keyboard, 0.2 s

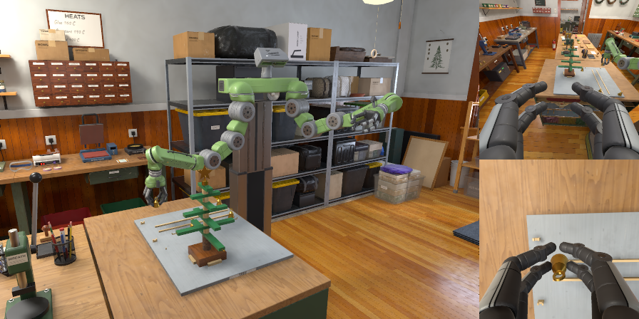R -424 620 1537, -10 99 14, 86 2 51, 4, tips 18 -12 144, 18 8 143, -18 19 147, -18 -20 147. L 546 233 1491, -78 39 -49, -53 0 85, 38, tips 18 27 147, 18 -27 147, -18 -27 147, -18 27 147. Base. Camera 749, 0 25 97, 100 0 0

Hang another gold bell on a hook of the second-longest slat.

R> r12
